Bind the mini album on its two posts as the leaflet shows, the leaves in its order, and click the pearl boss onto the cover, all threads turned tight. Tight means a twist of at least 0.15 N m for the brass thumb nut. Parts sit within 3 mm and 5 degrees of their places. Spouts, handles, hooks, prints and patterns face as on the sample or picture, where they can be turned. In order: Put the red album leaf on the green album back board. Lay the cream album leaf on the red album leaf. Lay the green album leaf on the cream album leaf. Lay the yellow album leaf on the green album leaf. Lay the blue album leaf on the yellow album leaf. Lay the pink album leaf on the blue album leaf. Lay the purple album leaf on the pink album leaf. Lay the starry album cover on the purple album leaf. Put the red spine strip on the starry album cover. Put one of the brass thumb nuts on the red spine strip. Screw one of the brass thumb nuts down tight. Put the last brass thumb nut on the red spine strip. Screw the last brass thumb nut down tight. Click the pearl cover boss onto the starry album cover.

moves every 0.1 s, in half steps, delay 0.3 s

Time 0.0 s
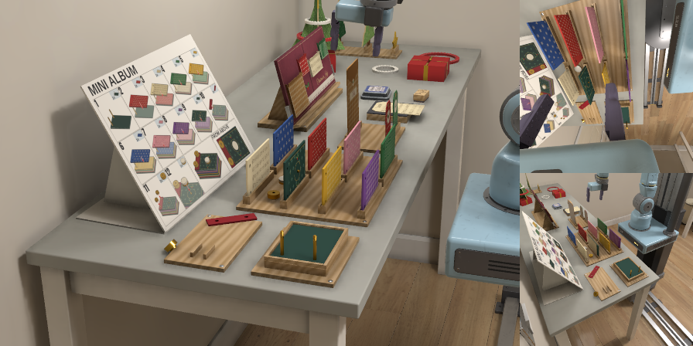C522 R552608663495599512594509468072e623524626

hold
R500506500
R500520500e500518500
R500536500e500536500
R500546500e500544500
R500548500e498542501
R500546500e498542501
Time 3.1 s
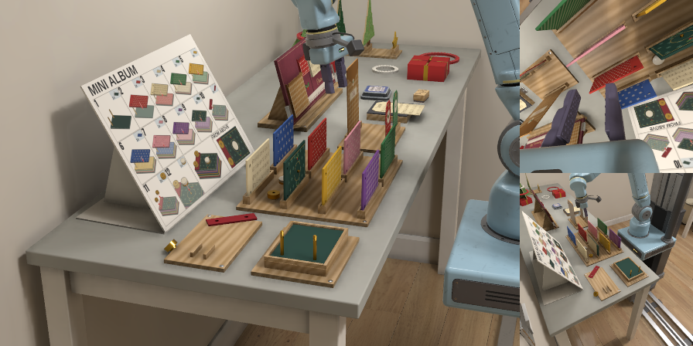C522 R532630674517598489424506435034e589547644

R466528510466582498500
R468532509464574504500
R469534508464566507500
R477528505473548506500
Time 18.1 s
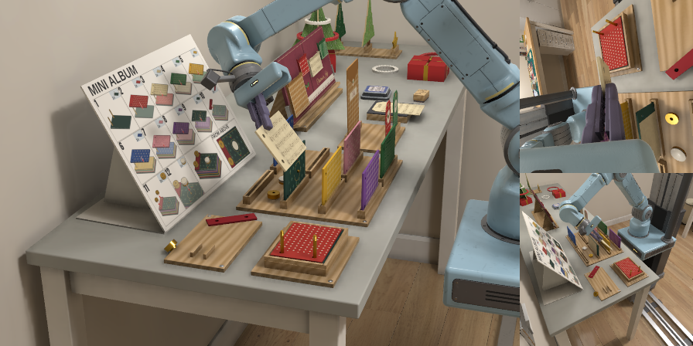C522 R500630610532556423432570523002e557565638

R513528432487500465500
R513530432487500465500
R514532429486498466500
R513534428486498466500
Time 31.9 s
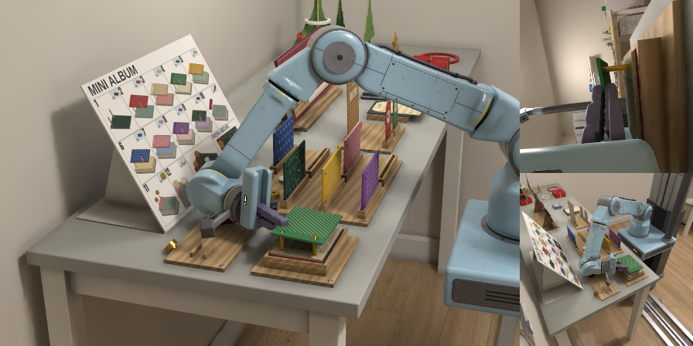C522 R506660576561505421490599499002e531598628

R500508500
hold
hold
R500500500502500499528
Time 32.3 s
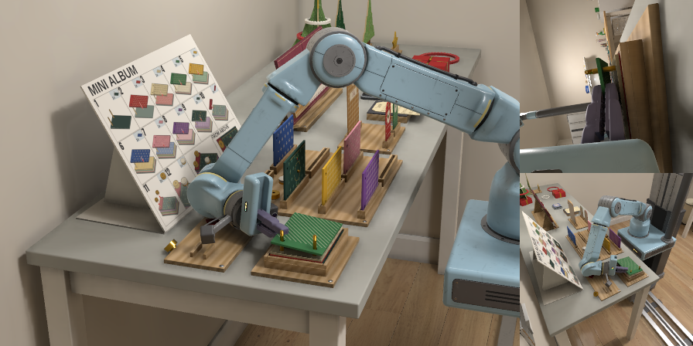C522 R506662576560509421487599502002e531599626

hold
hold
hold
hold
hold
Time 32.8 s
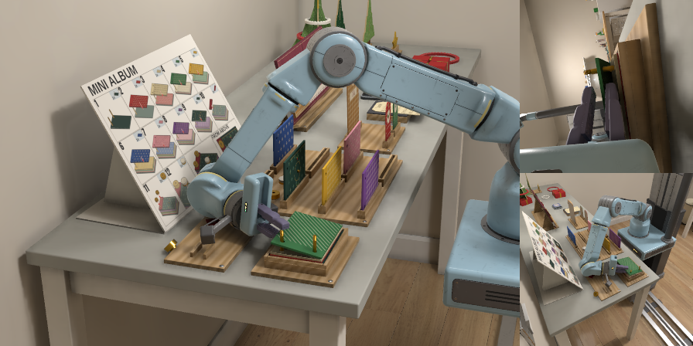C522 R506662576560510421488599503027e531599626

R494500506499500503500
R484498515503500508500
R479482523504500514500
R482454521506500520500
R494428523509502525500
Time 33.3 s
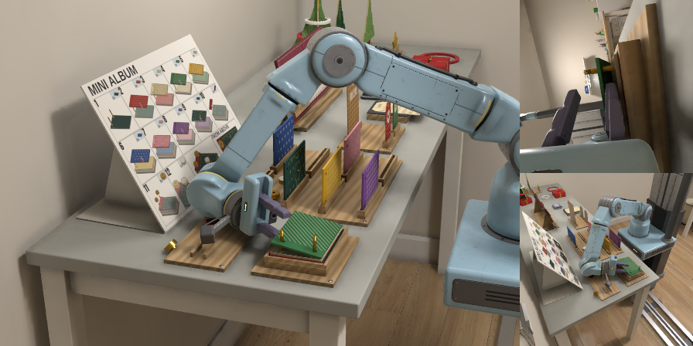C522 R505662577560511421486599503034e531599627

R507414529512502530500
R518420543512500533500
R527436561513500535500
R533448574514502536500
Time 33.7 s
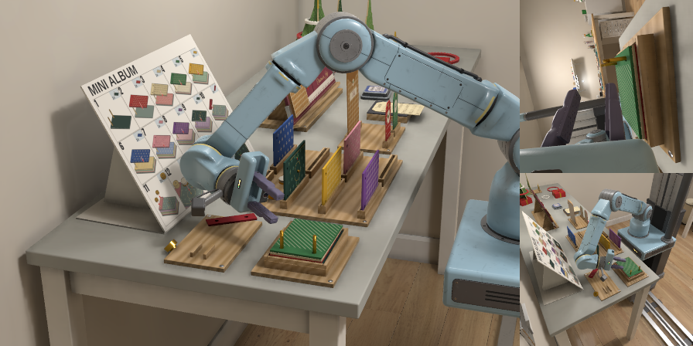C522 R503651582557525421470595509034e539584628

R534456575512502537500
R531466570513500535500
R527476564513500535500
R524484556513500535500
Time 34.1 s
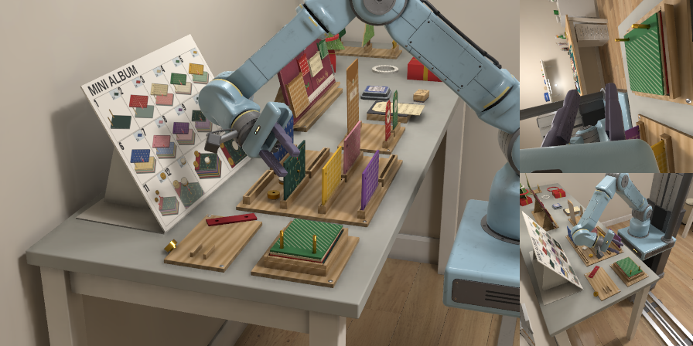C522 R509637596546547425446582519034e555566632

R520494549514500534500
R515502542516500535500
R515506538514500536500
R512508537513500535500
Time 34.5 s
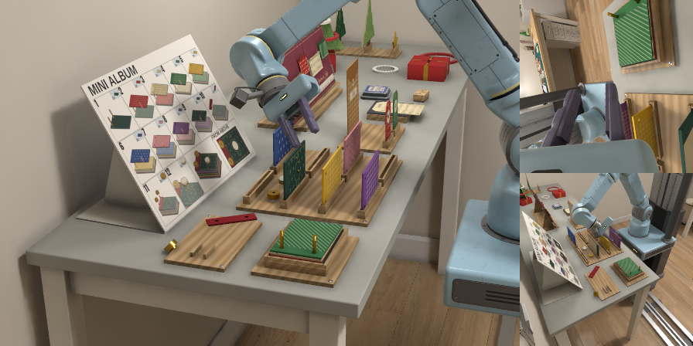C522 R515632609530565430426563526034e569555634

R512508537514500534500
R512508537514500534500
R514508541514502536500
R517522544513502535500
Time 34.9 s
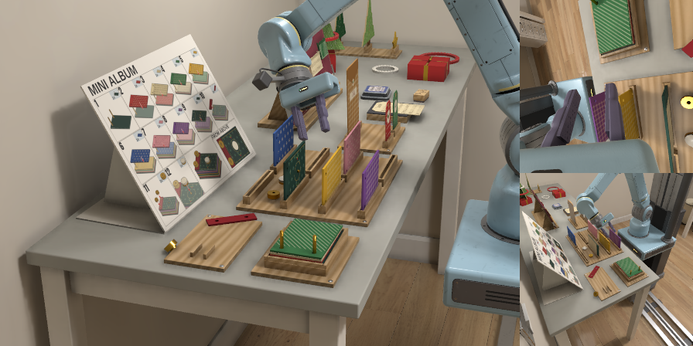C522 R518634619509579439412534532034e580549634

R518540546512500530500
R514548543510500522500
R513540532506500513500
R506526517503500508500
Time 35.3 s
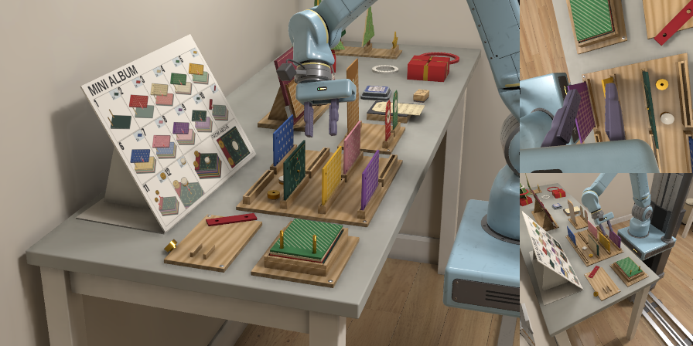C522 R522638627489583446407510534034e589546635

R502510506
hold
hold
R506506494
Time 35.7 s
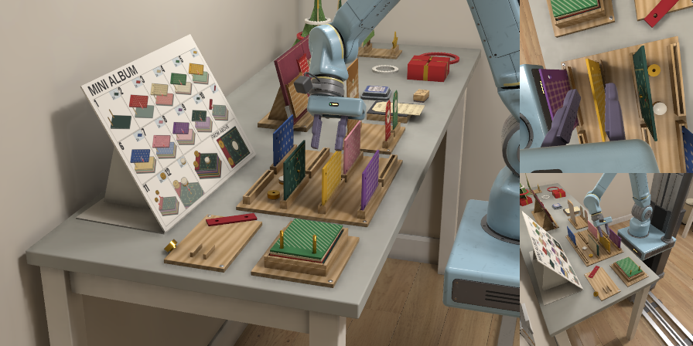C522 R524645633481584449406500534034e588546636

R513514487499500498500
R515524483497500499500
R515530483
R514530489498500501500
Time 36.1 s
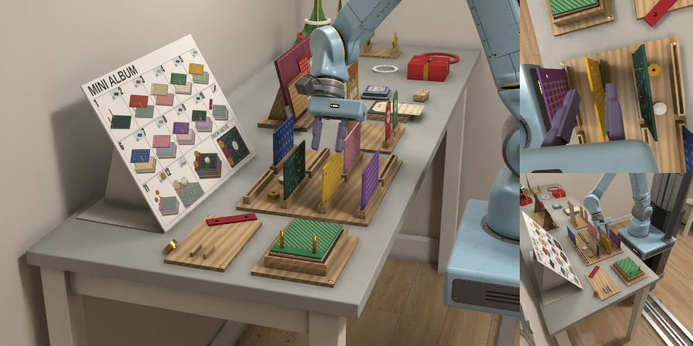C522 R525646632481584449406500534034e588546636

R511520495
R504510500
R502504499
hold
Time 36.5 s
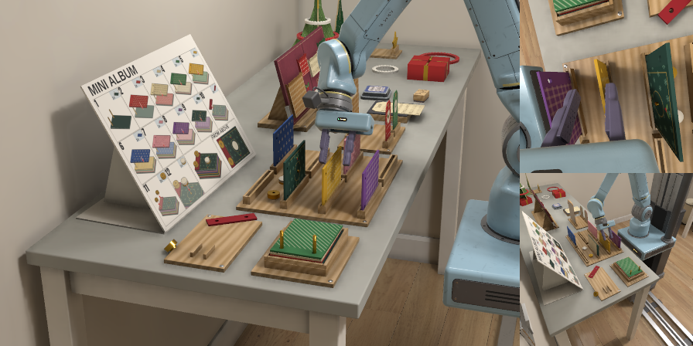C522 R528652629481583448406500534034e586547637

hold
R500500500500500500466
hold
hold
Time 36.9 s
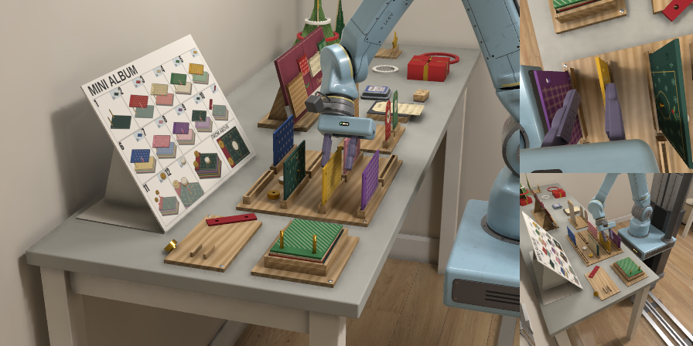C522 R528653629481583448406500534033e586547637

hold
hold
hold
R500496500
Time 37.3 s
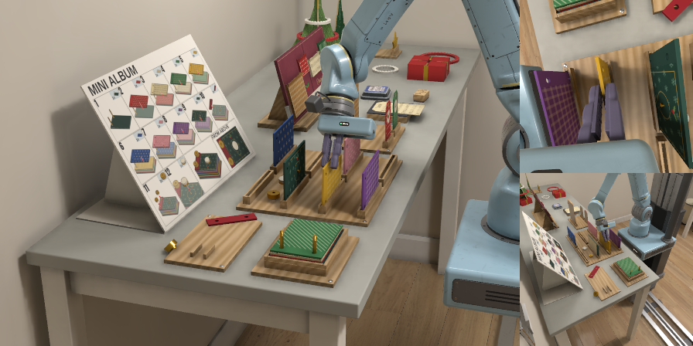C522 R528653629481583448406500534003e586547637

R500484500
R500468500
R501448497499500498500
R501430497500500496500
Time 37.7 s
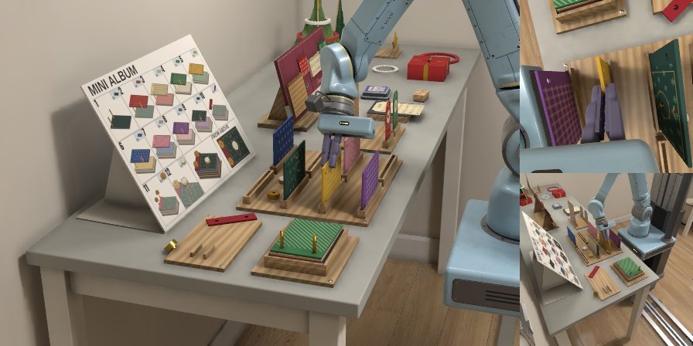C522 R528651629481583448406500534002e587547637

R500414496497500492500
R498406489495500489500
R492430477491500479500
R486464464488498470500
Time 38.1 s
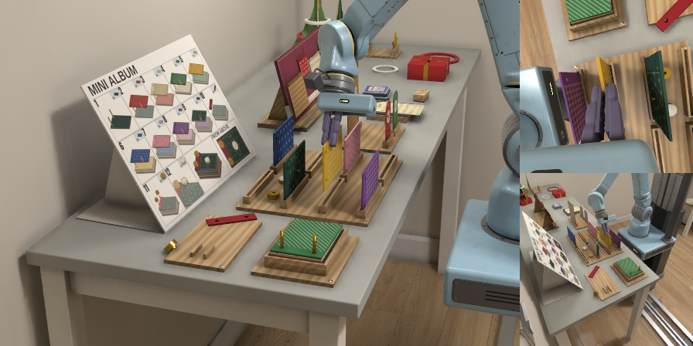C522 R528634628485583447406505535002e596543634

R482492457486498466500
R483504456486498466500
R483508456486498466500
R483510456487500465500
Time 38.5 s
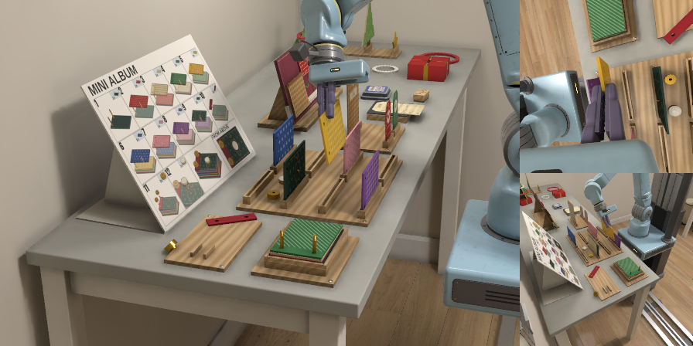C522 R525627620503579439410528532002e593544633

R483508456487500465500
R483508456486500466500
R482510457486500466500
R482510454486498466500
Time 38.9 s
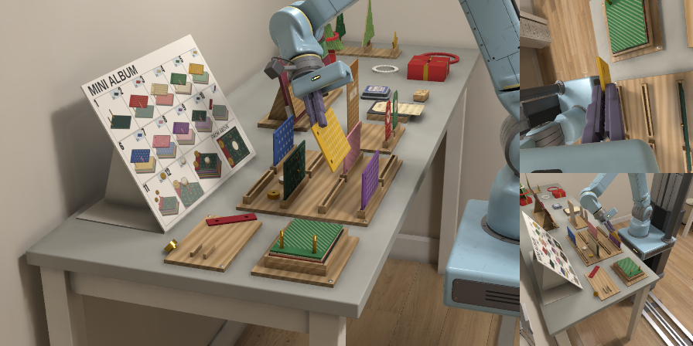C522 R522628612521571433419551529002e580549633

R481514453486498466500
R479520452486500466500
R475526447486500466500
R474530445486500466500
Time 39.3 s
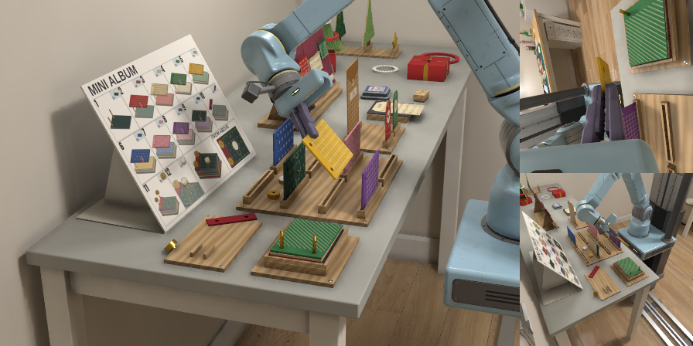C522 R518631602538556426435573521002e566557633

R475532442486500466500
R473532444486500466500
R473534444486498466500
R473536446487498465500
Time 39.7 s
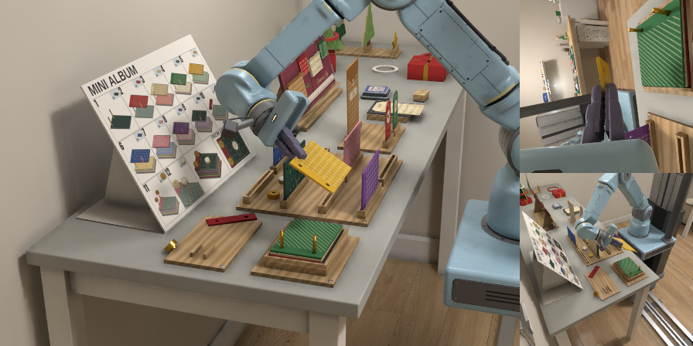C522 R512637590550536421456589512002e551569631

R479538456487500468500
R487542468489500472500
R491536482491500479500
R497524492494500487500
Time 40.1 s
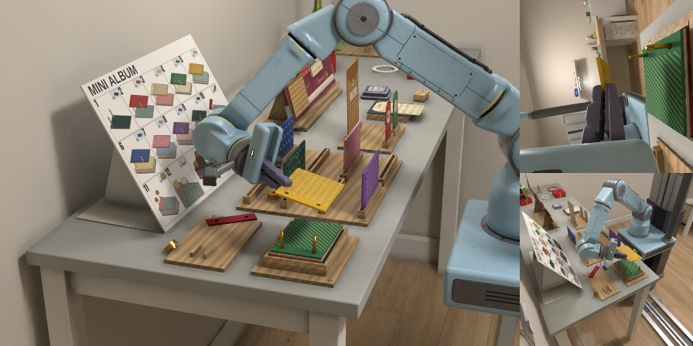C522 R506646578558511419482598501002e538585628

R502512499
R500504500
hold
hold
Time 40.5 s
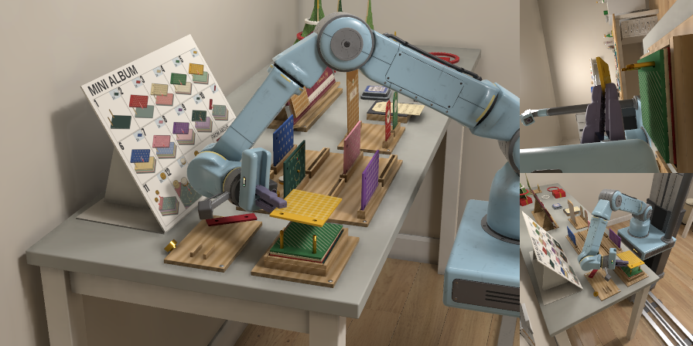C522 R506651576558503419491600497002e534593628

R500510500
R500522500500502500500
R498526501
R501524502
R501522502
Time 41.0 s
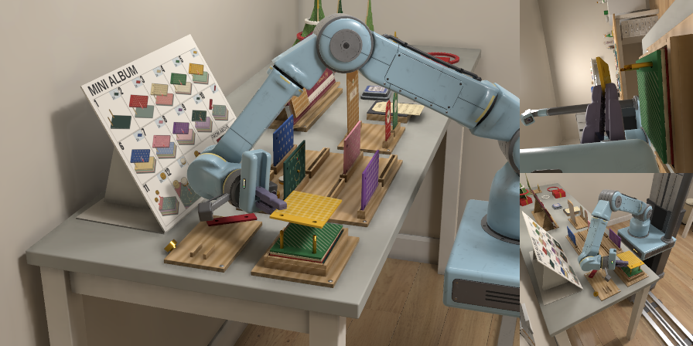C522 R505653576558503418491600498002e533594628

R503518501
R502510499
hold
hold
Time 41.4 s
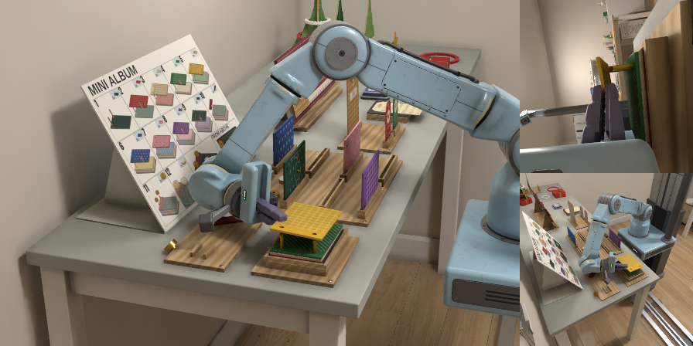C522 R506657576558503418491600498002e531597628

hold
R500506500501500502500
R500514500
R500516500503500501500
R500512500504500502500
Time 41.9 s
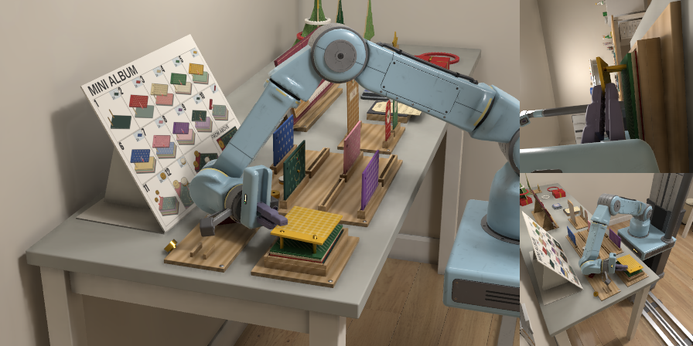C522 R506659576558504418490599498002e531597628

R500506500
hold
R500500500502500499500
R500500500
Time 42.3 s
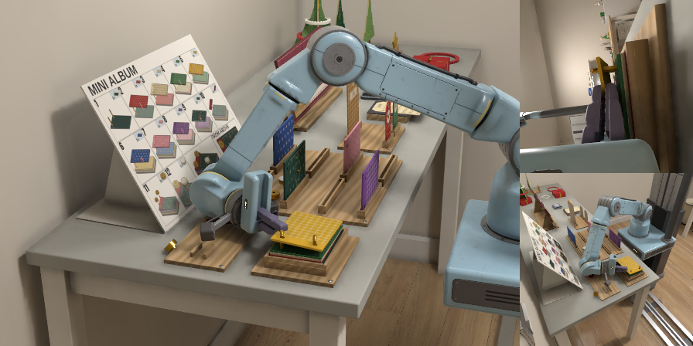C522 R506661576558506418489599500002e531598627

hold
R500500500500500500528
hold
hold
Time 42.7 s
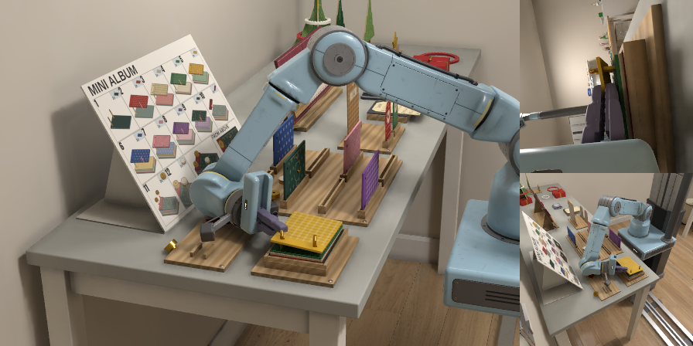C522 R506661576558507418489599500002e531598627

hold
hold
hold
R499500503
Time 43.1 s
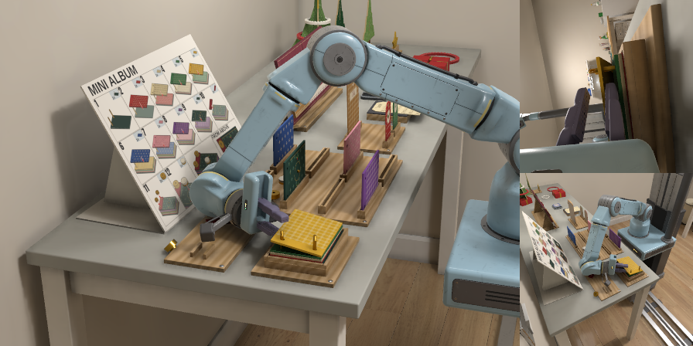C522 R506661576558507418489599500034e531598627

R490498511500500504500
R480494520502500511500
R481472522505500516500
R487446520509500521500
R491426527511502528500
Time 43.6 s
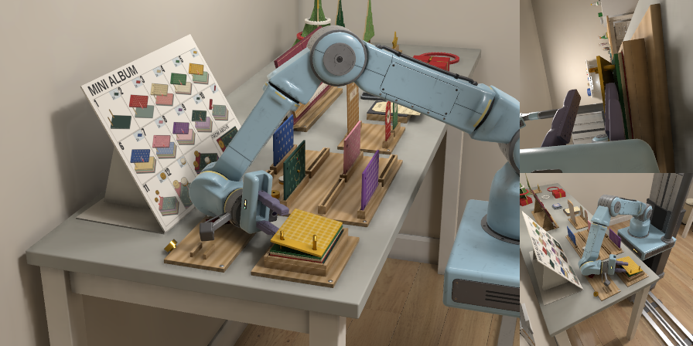C522 R504661578557509419485599501034e531598628

R493422538511502531500
R491430556512502533500
R485446576513502535500
R484454589513502535500
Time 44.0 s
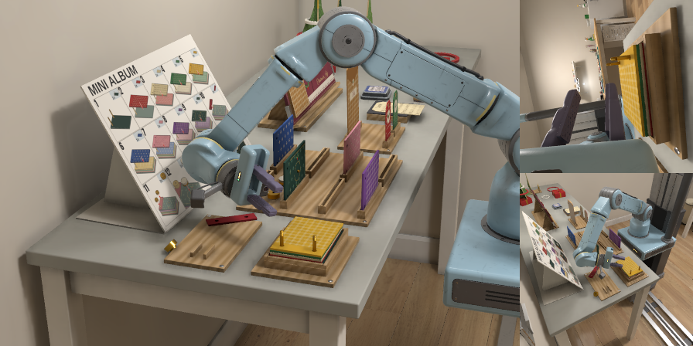C522 R501648584554524419469595508034e539584630

R485460591512500533500
R487466594512500533500
R489476597513502535500
R494486601513502535500
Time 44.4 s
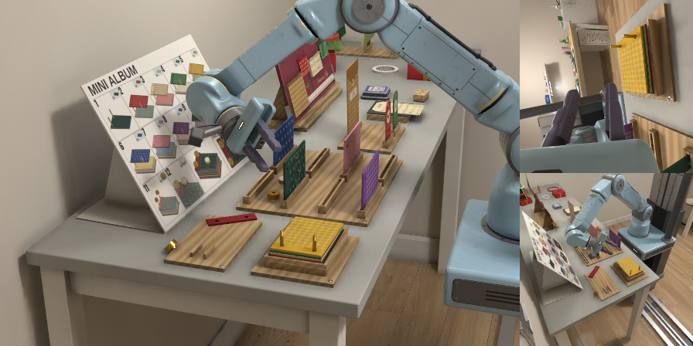C522 R498636601544545422446583517034e548573637

R501492604512502533500
R503498605512502533500e534480542
R505504607512500533500
R503506605512500530500
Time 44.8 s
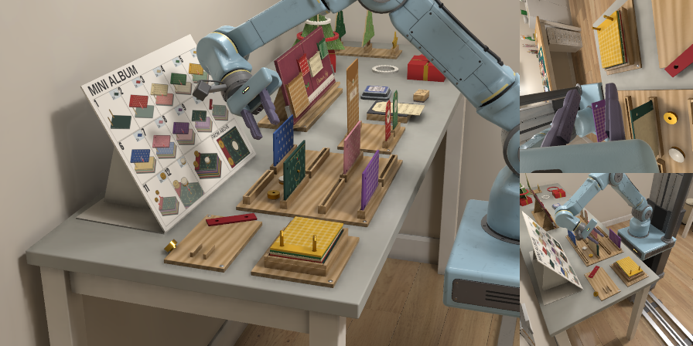C522 R497632623529561427427564524034e556567645

R505506604512502530500
R506504605512502533500
R504504607512502533500
R505506604512502530500
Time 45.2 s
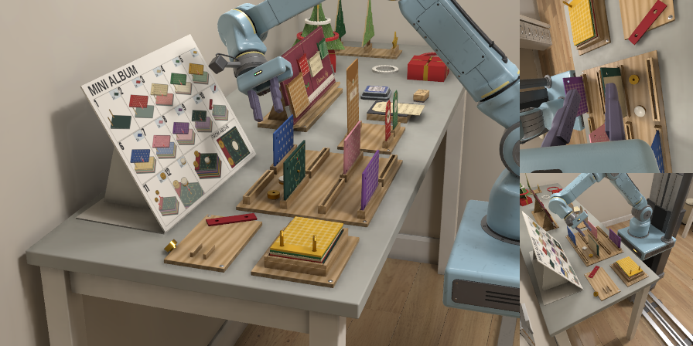C522 R498633649510574433413539530034e563564653

R507514603512502530500
R509530587511502528500
R511544569508500523500
R512542545505500516500
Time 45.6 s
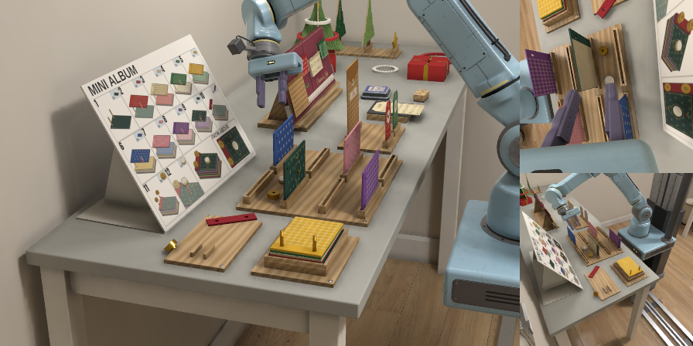C522 R500634670493579440407517533034e568563662

R509532525503502508500
R504516509
hold
R500500500
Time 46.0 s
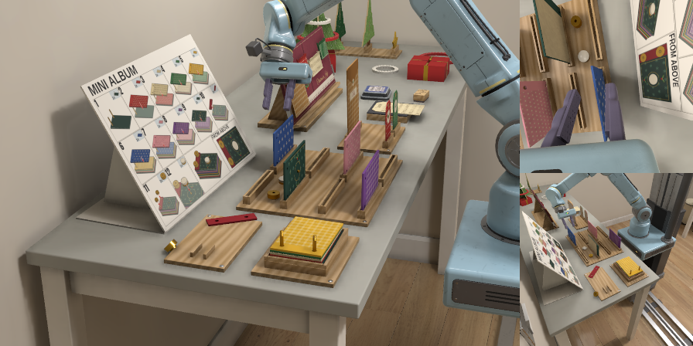C522 R502643683480580444406500534034e570565667

hold
R502500499
R506508494
R510518486503498501500
R514530481
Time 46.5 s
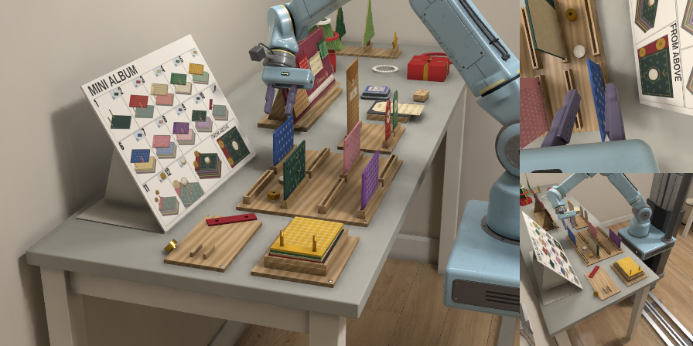C522 R502643684480580444406500535034e570565667

R516538480
R514536489
R510524493
R506512498
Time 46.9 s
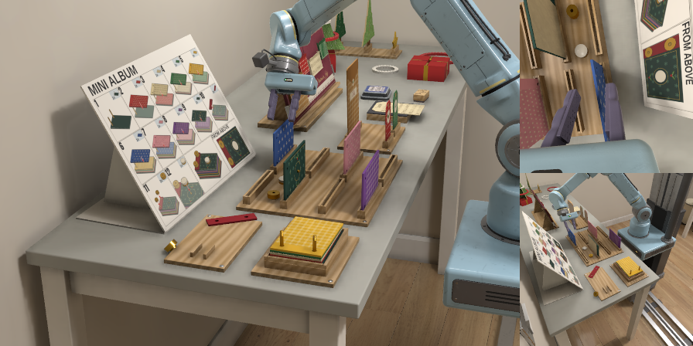C522 R505648681480581445406499534034e570564666

hold
hold
R500500500500500500466
hold
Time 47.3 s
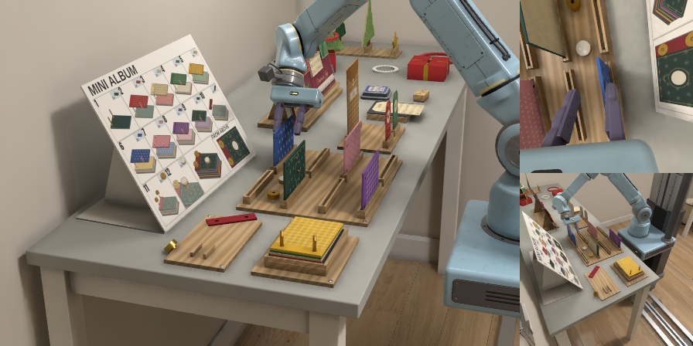C522 R507653679480581445406500534034e570565667

hold
hold
hold
hold
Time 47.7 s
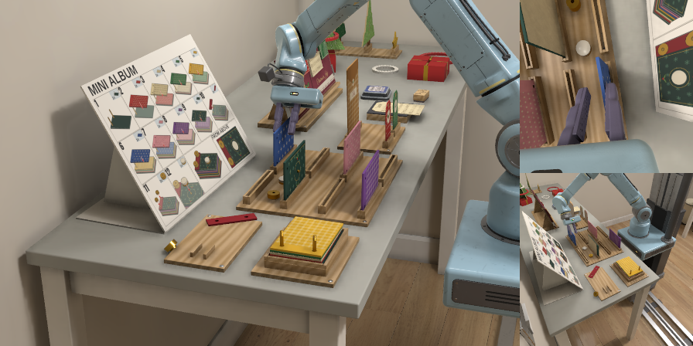C522 R507653679480581445406500534007e570565667

hold
hold
R500498500
R500484500
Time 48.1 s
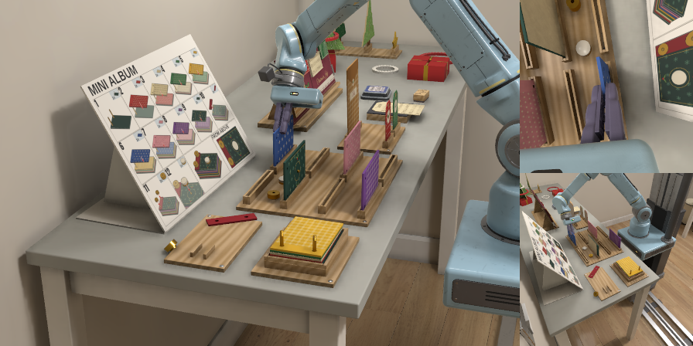C522 R507653679480581445406500534002e569565667

R500466500
R501444497499500498500
R500428496497500495500
R500410488497500492500
R499406477495498489500
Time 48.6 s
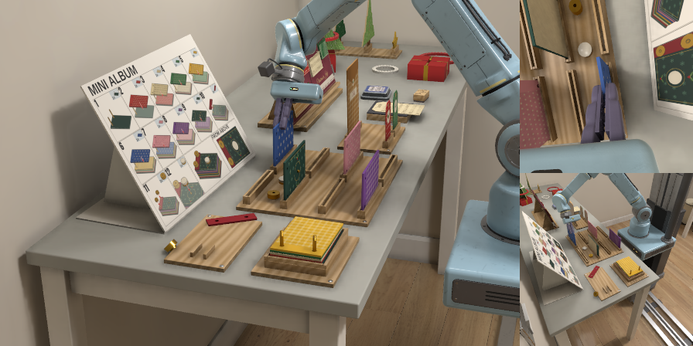C522 R507648679480581445406500534002e572562665

R496432443491498479500
R490470411489500472500
R490494392488498467500
R493504390487498468500
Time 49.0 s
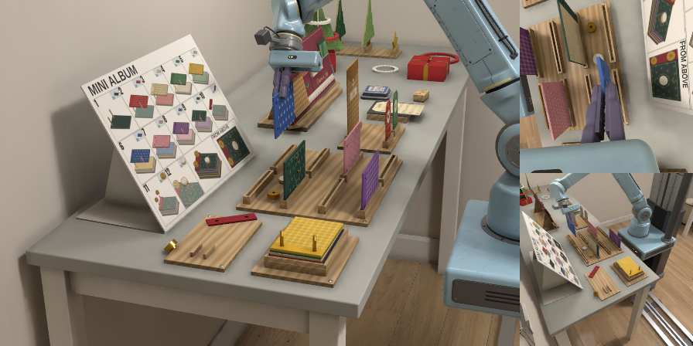C522 R507628673488580441406511533002e575558659

R491510389486500466500
R491510389487500468500
R491508389487498468500
R491506389488498467500
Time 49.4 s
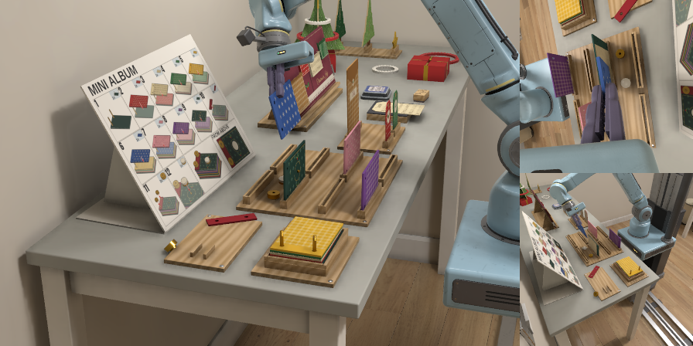C522 R505627652505576435411533531002e569559652

R492508391488500467500
R494510392487500468500
R497514395486500466500
R500518400484500465500
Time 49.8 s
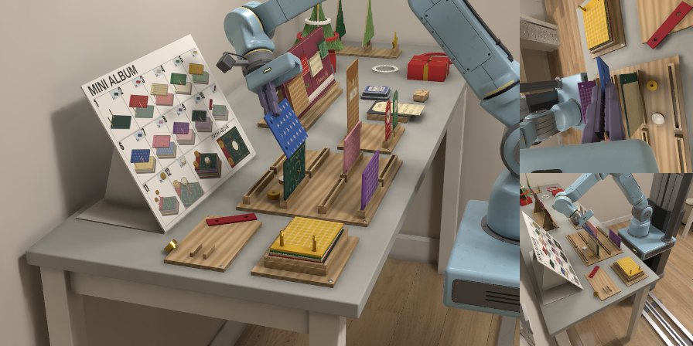C522 R502629627524565428422557526002e561563644

R506522413486498466500
R509528418486498466500
R512530423486500464500
R514532426486500464500
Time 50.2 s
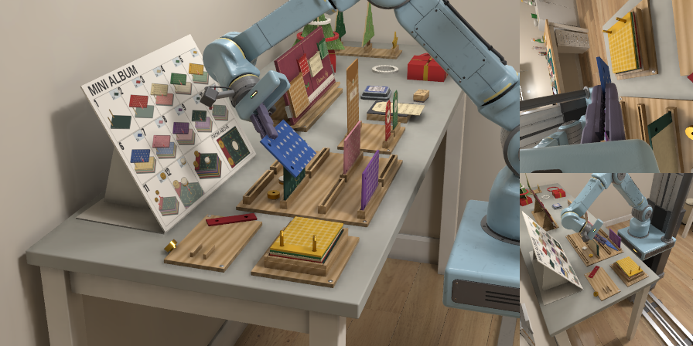C522 R502633602541547421443580518002e552570637

R513534428486500466500
R510534431486500466500
R507538445487500468500
R506542461488498470500
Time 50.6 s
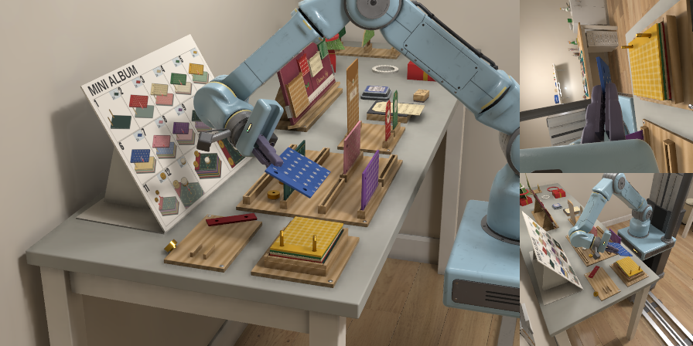C522 R504640588550528418463593509002e543578631

R500536478490500478500
R499526491494500487500
R499512498498500494500
hold
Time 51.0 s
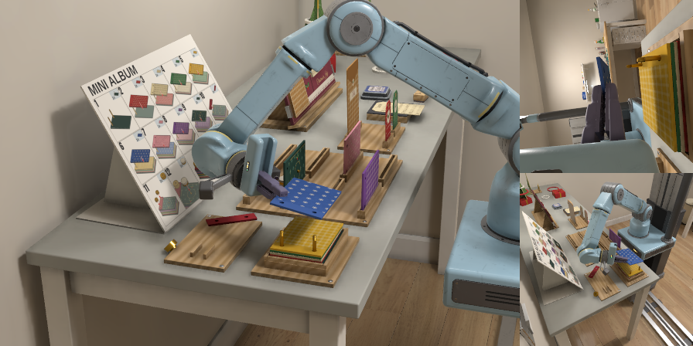C522 R506649576555506416487599499002e536590629

R500500500500500500500
hold
R500502500
R500512500
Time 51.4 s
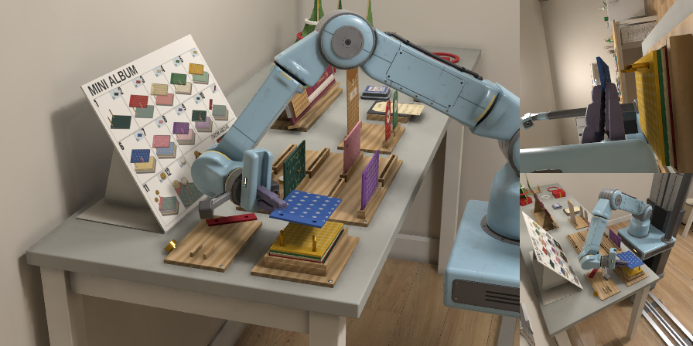C522 R505651576555504416490599498002e535591629

R500522500
R500524500499500498500
R501524502
R503522501
R503516501
